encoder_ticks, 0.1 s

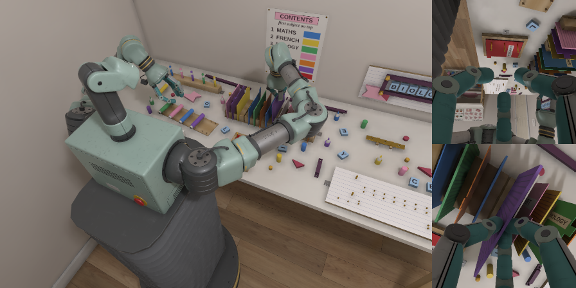R joints 84 37 -76 84 -142 110 -81, 625 -236 181, 24 0 -97, 0 -100 0, 1, tips 0 -10 147, 6 5 146, -7 5 146. L joints 67 45 -40 131 -115 109 83, 381 108 272, 6 -57 -82, 82 50 -29, 29, tips 0 23 147, 19 -11 147, -20 -11 147. Torso joints 366. Base. Camera -271 -497 996, 52 37 -77, 46 -88 -10
3007,2464,1187,2998,434,3300,1131,1,0,-10,147,6,5,146,-7,5,146,2805,2559,1592,3541,737,3294,2992,29,0,23,147,19,-11,147,-20,-11,147,366,0,0,2048

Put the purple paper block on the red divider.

3044,2511,1230,3074,482,3355,1140,0,0,0,142,-4,-3,139,3,-2,140,2805,2559,1591,3541,736,3294,2992,30,0,23,147,20,-11,147,-20,-12,147,366,0,0,2048
